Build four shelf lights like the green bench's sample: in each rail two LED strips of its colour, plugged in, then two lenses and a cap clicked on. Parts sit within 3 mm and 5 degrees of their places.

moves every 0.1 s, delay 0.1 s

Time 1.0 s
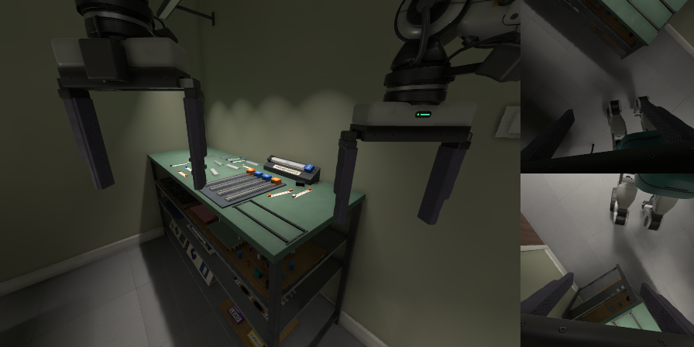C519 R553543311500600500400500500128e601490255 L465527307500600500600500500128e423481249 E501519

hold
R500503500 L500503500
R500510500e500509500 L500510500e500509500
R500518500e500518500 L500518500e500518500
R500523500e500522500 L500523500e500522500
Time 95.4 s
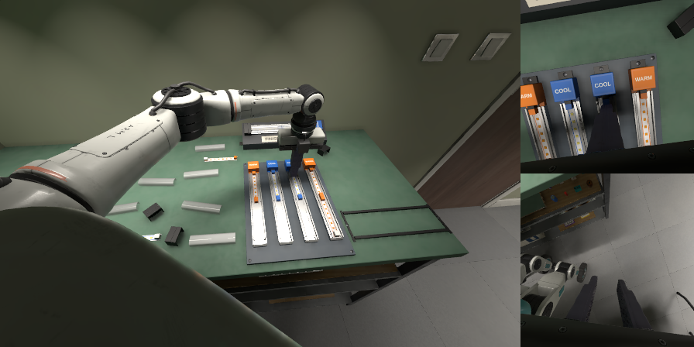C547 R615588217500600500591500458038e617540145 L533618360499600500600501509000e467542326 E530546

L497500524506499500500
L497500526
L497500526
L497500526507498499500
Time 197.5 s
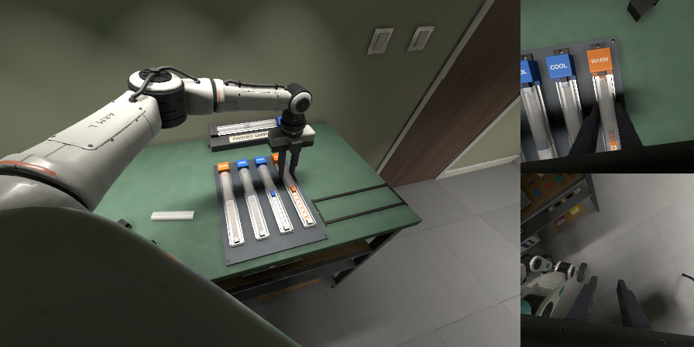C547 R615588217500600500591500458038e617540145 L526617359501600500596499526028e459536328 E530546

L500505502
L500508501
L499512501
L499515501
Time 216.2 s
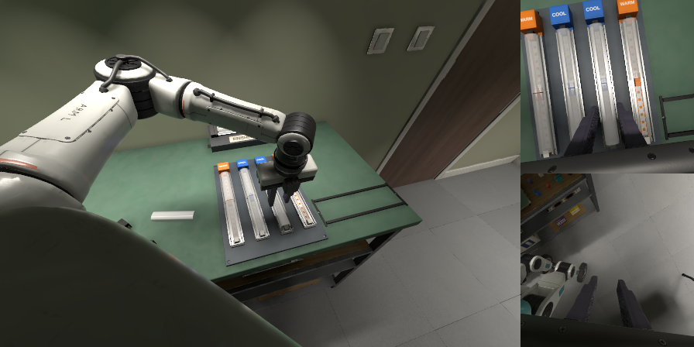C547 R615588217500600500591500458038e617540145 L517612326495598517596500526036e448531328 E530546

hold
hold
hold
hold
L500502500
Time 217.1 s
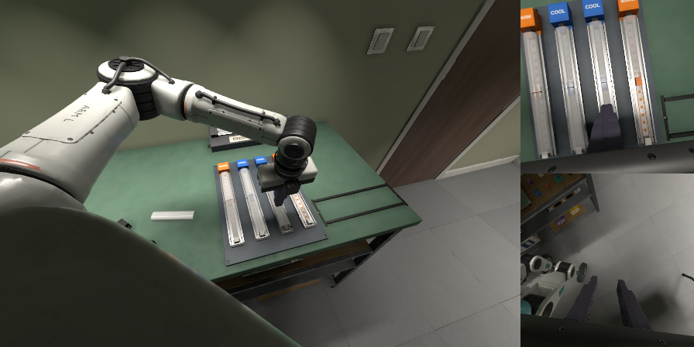C547 R615588217500600500591500458038e617540145 L517614326495598517596500526000e448532328 E530546

L500507500
L500512500
L499516500
L499519500499500500500
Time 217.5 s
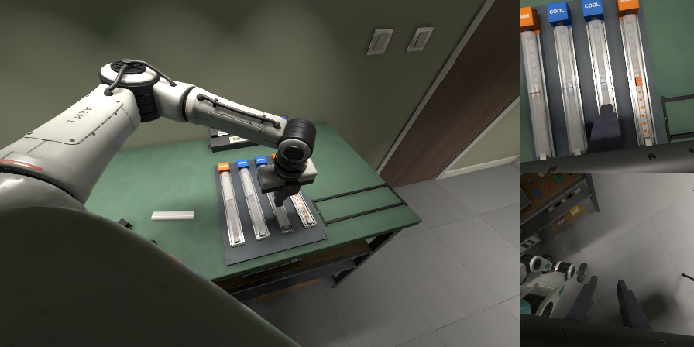C546 R615588218500600500591500458038e617541145 L518615327495598518596500526000e449533329 E530546

L499522500e502507500
hold
hold
hold
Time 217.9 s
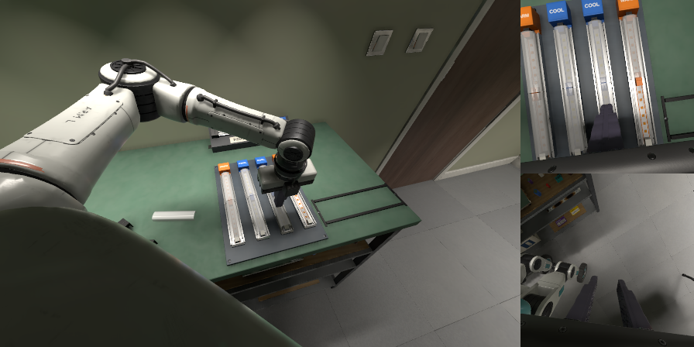C546 R615588218500600500591500458038e617541146 L518615327496598518596499526000e449533329 E530546

hold
L499511500
L499500500
L497493500499498500500
L491486499500496500538
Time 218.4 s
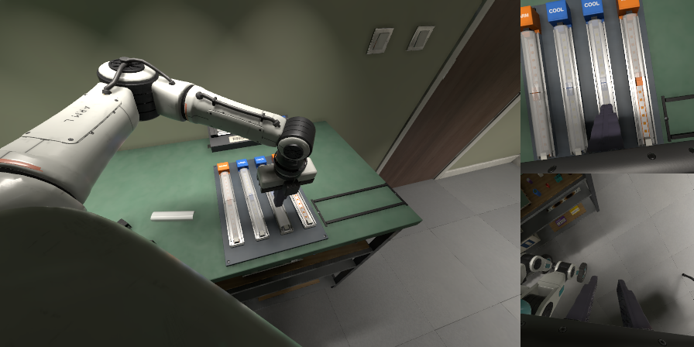C547 R615588217500600500591500458038e617540145 L517614326495599516596501527000e448532328 E530546

L475485497499488499500
L459490496498480499500
L450494497498476499500e453495492
Re500499500 L447497496497475498500
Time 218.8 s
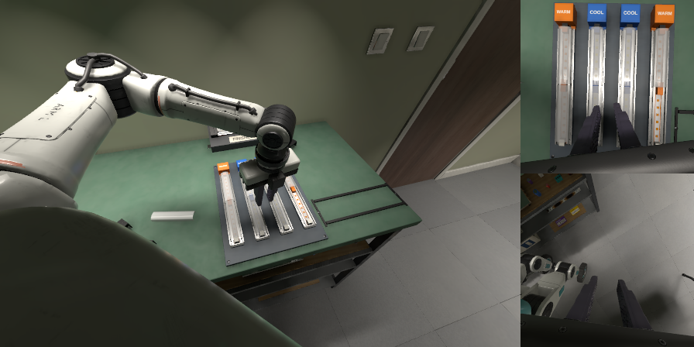C547 R615588217500600500591500458038e617540145 L504609325493599513588500547036e438531327 E530546

L447499495497475498500
L447501495497475498500
L447502495497474498500
L448501495498474498500
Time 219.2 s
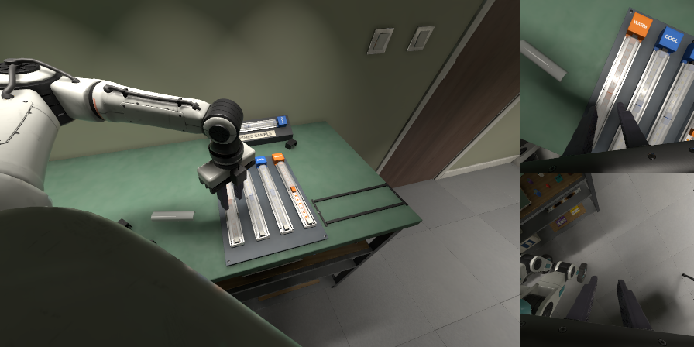C547 R615588217500600500591500458038e617540145 L481609323494600507564499577038e414531319 E530546

L448502495498475498500
L448504496498475498500
L449505496498475498500
L450506497499476498500
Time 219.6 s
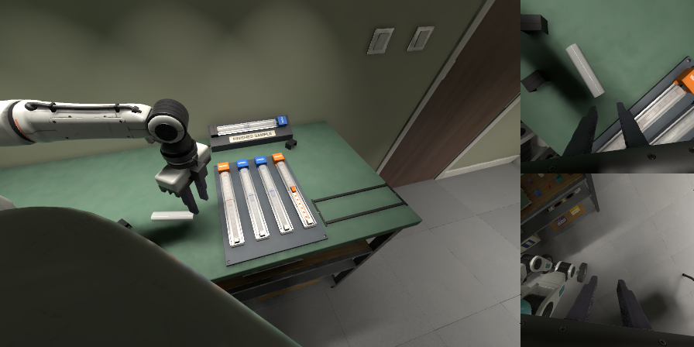C547 R615588217500600500591500458038e617540145 L458610321496600502530500595038e391535301 E530546

L457507497500479498500
L467507498500483498500
L478506499500489499500
L487504500500494500500
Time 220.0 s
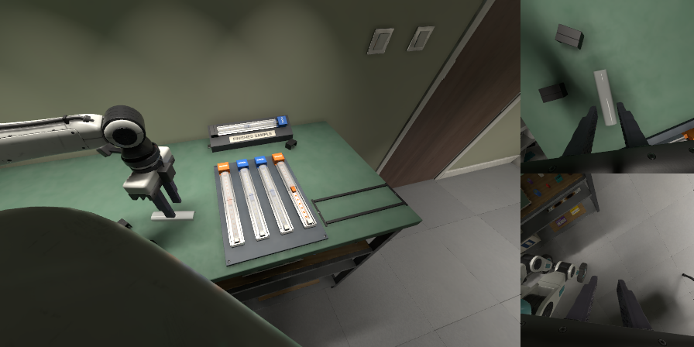C547 R615588217500600500591500458038e617540145 L441612319500600500501500600038e378537280 E530546

L494502500
L498500500500499501500
hold
hold
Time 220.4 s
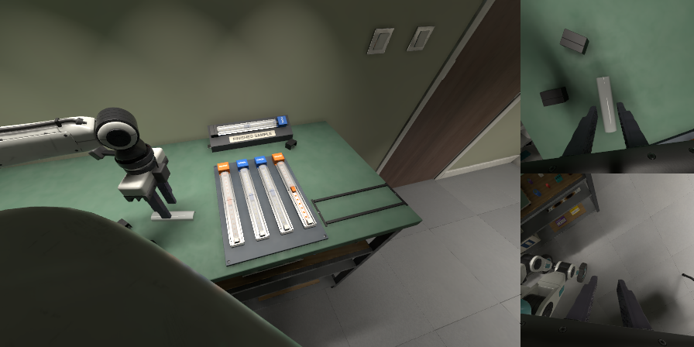C547 R615588217500600500591500458038e617540145 L438613319500600500497500600038e377537277 E530546

L501507499
L501514499
L500516500
L500515500e502503502
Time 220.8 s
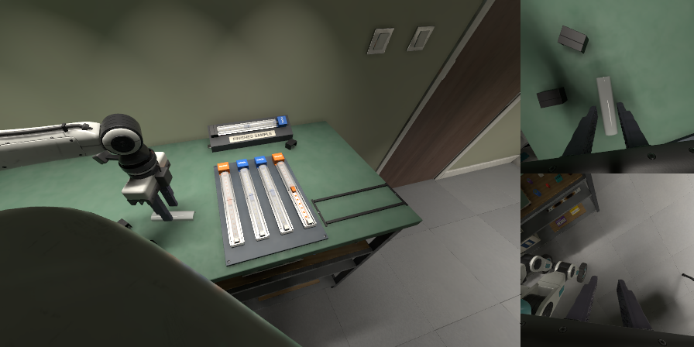C547 R615588217500600500591500458038e617540145 L439617319499600500497500600038e377537278 E530546

L500511500500500499500
L500506500
L500503500
hold
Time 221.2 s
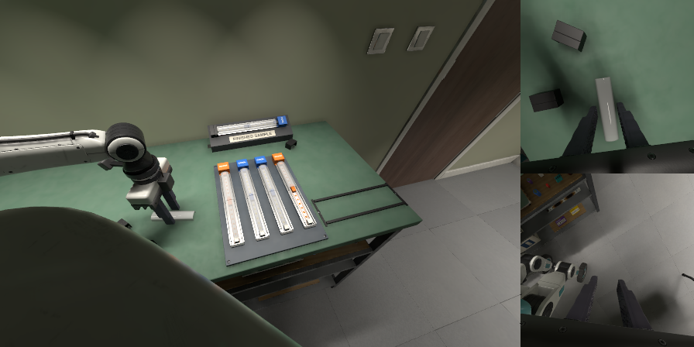C547 R615588217500600500591500458038e617540145 L439621319500600500497500600038e377538278 E530546

hold
L500500500500500500462
hold
hold
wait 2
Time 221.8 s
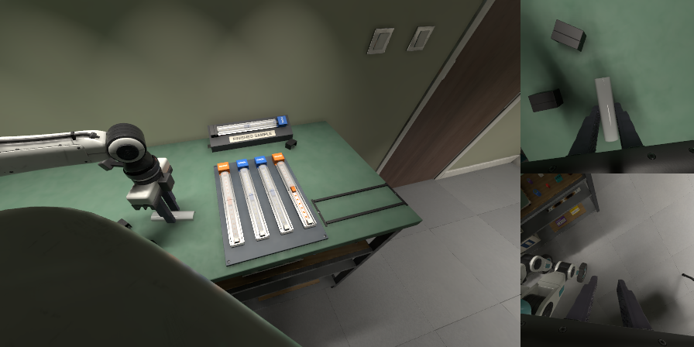C547 R615588217500600500591500458038e617540145 L439621319500600500497500600028e377538278 E530546

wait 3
L500492500
L502483500500501500500
L512474501500505500500
L525470502500510501500
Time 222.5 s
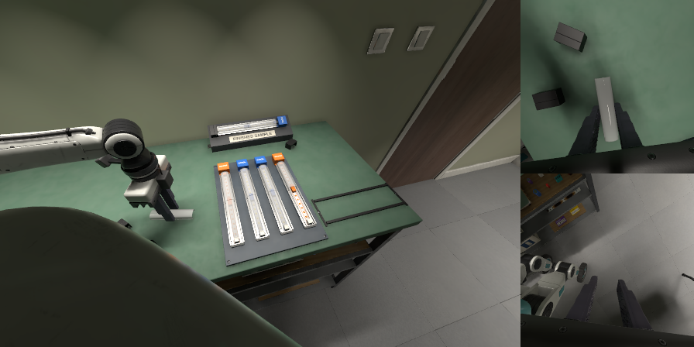C547 R615588217500600500591500458038e617540145 L439617319500600500498500600028e377538278 E530546

L541475504499516501500
L553485505499521500500
L559493505500523500500
L561498505500524499500e547488552
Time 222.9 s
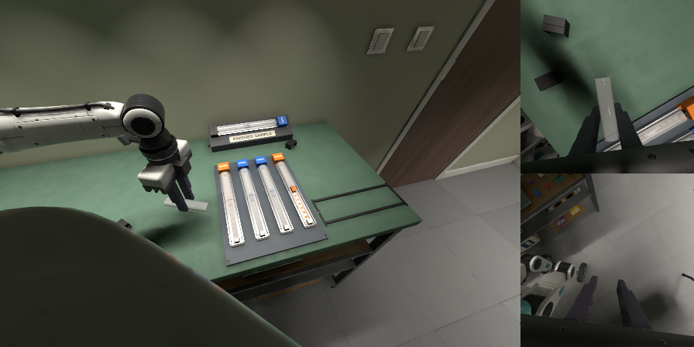C547 R615588217500600500591500458038e617540145 L456607321499600500520500598028e386535294 E530546

L562500505500524499500
L562500505500524499500
L562500505500524499500
L562500505500524499500
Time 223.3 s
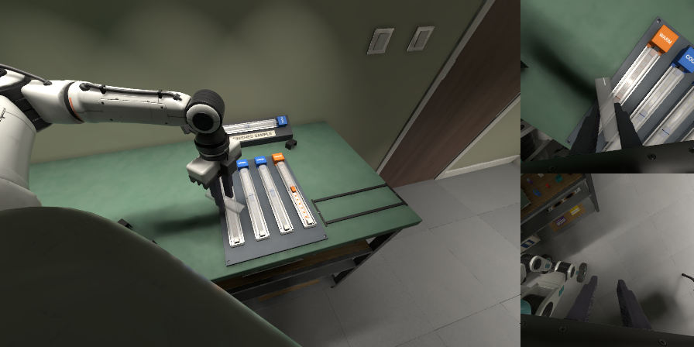C547 R615588217500600500591500458038e617540145 L482607323499600500554501584028e409531316 E530546

L561501505500524499500
L561503505501524499500e559496515
Re500500501 L561505505501524499500
L559506506501524499500
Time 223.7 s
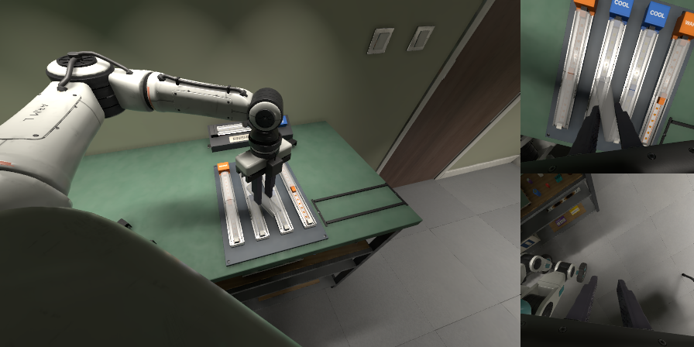C547 R615587217500600500591500458038e617540145 L509607325499600499581501559028e436529327 E530546

L550508505500520499500
L539510504500516499500
L526506503501510498500
L515504502501506499500
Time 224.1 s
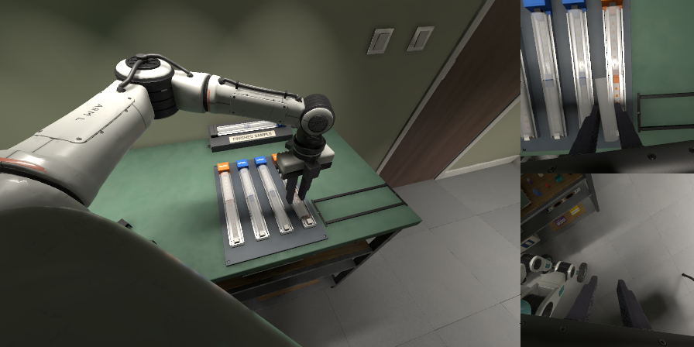C547 R615588217500600500591500458038e617540145 L532611327499600499595501532028e458531328 E530546

hold
hold
L500500501
hold
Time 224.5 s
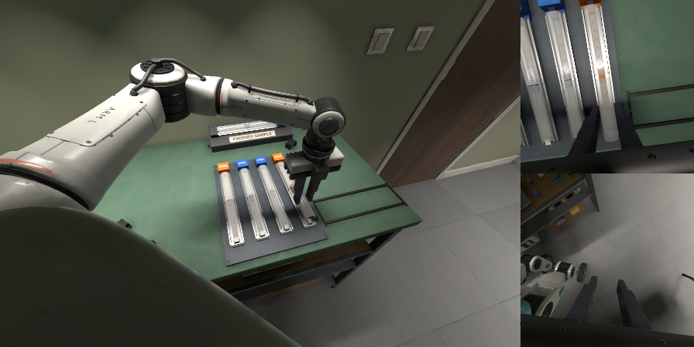C547 R615588217500600500591500458038e617540145 L535612328500600500596500526028e461532328 E530546

L500501500
L500505500
L500509500
L500510500
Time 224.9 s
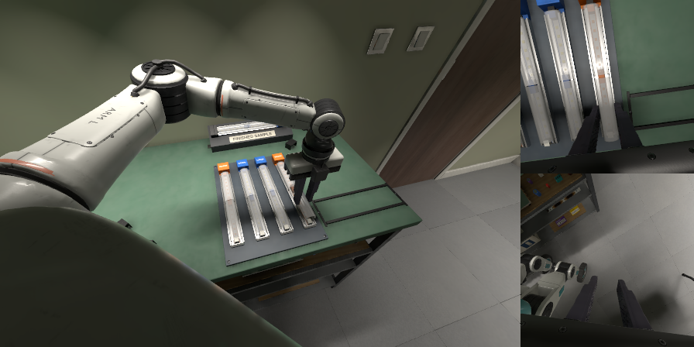C547 R615588217500600500591500458038e617540145 L536613328500600500596500526028e462533328 E530546

L499509500
L499507500
L500504500
L499503500
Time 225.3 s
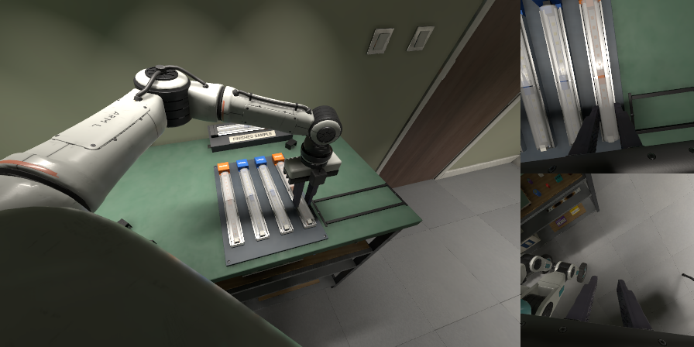C547 R615588217500600500591500458038e617540145 L536616328500600500596500526028e462535328 E530546

L497503499
L496503499500500500500
L496503500
L498502503
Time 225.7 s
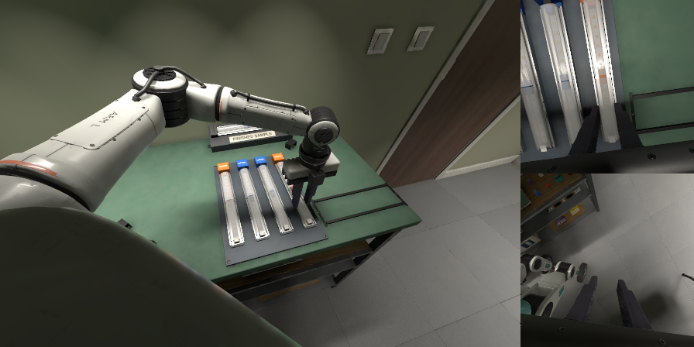C547 R615588217500600500591500458038e617540145 L535617328501600500596499526028e461535328 E530546

L499503505
L499504502
L500504502
L500503501
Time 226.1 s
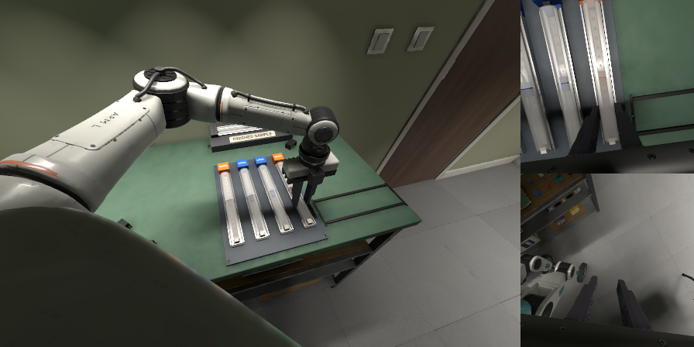C547 R615588217500600500591500458038e617540145 L535617329500600500596500526028e461536328 E530546

L500501500500500500510
L500501500500500500508
hold
hold
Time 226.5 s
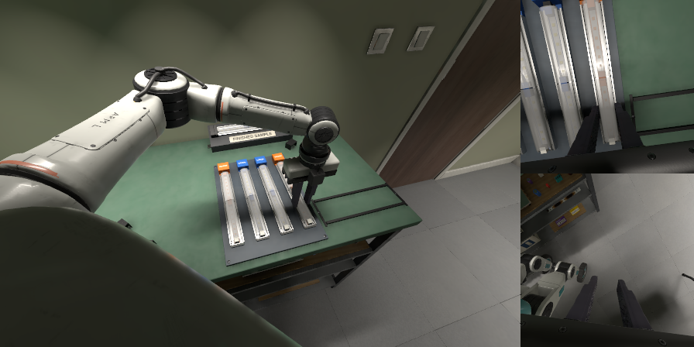C547 R615588217500600500591500458038e617540145 L535617329500600500596500527038e461535328 E530546

L500499500
L500491500
L500484500500500500464
L500488500
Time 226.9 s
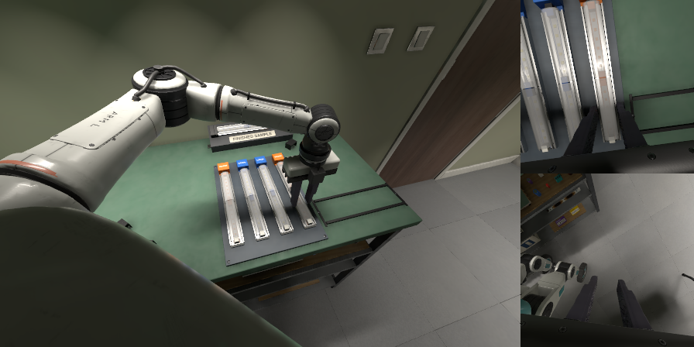C547 R615588217500600500591500458038e617540145 L535615329500600500596500526026e461535328 E530546

hold
hold
hold
L500502500
L500504500
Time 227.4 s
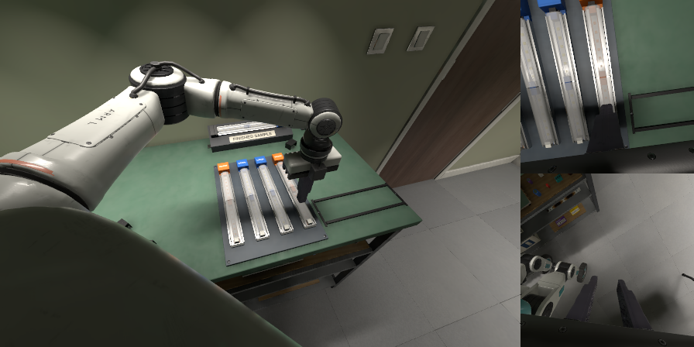C547 R615588217500600500591500458038e617540145 L535613329500600500596500527000e461534328 E530546

L500505500
L500505500
L500506500
L500507500
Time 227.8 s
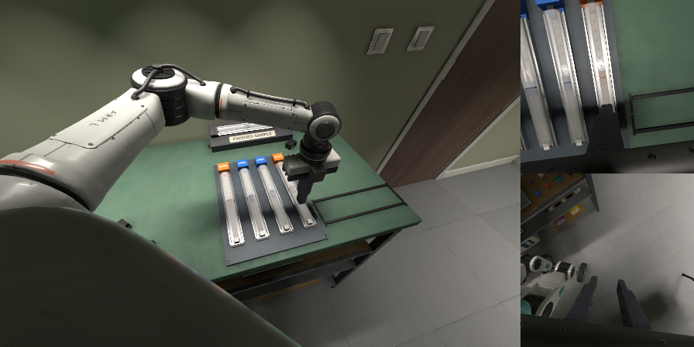C547 R615588217500600500591500458038e617540145 L535615329500600500596500527000e461535328 E530546

L500511500
L500516500
L499520500
L499522500
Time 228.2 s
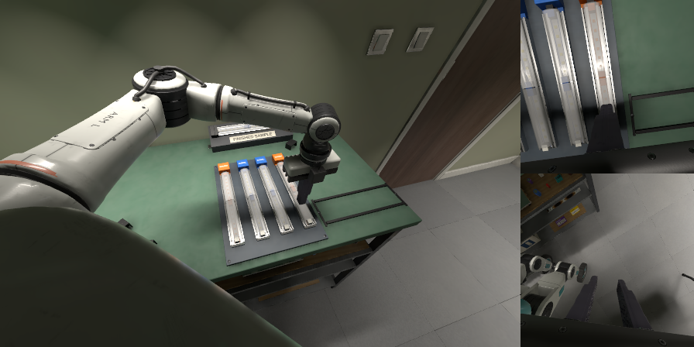C546 R615588218500600500591500458038e617540145 L535615329500600500596499526000e461535328 E530546

L499522500
hold
hold
L500511500
L499500500
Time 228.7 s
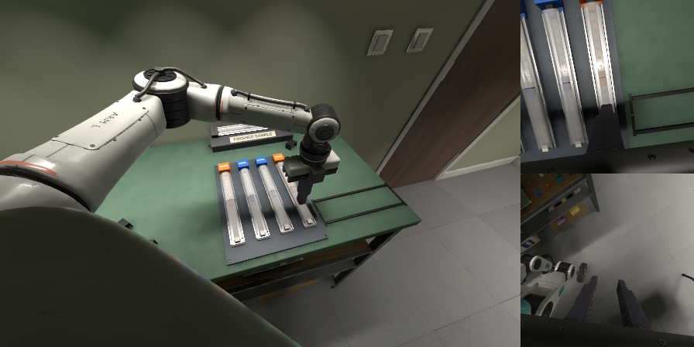C546 R615588218500600500591500458038e617540146 L535615330500600500596499526000e461536329 E530546

L498492501500502500500e497491500
Re500499500 L494486505500505499540e492489501
L481485514500513499540
L468488524500521500540
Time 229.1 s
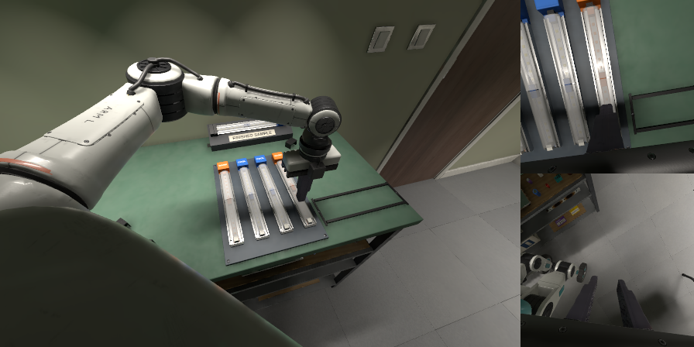C547 R615587217500600500591500458038e617540145 L534611329500600500597500523000e459532328 E530546

L461494529500526500540
L459497531500528500540
L458499531500529501538
L459500531500529501500e469498496
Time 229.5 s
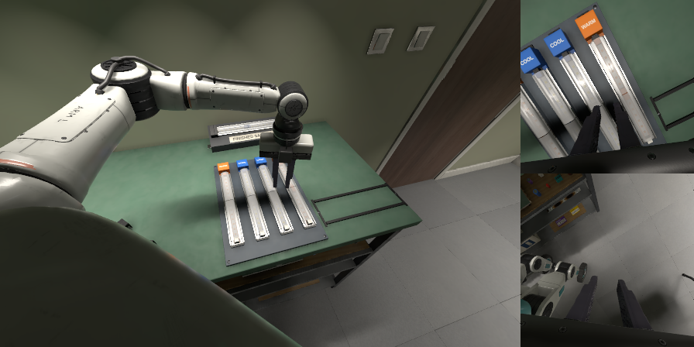C547 R615588217500600500591500458038e617540145 L518609341501600500599499487036e444532328 E530546

L459500531500529500500e470499495
L459500532500529500500e472500494
L459501531500529500500
L459501531501529501500
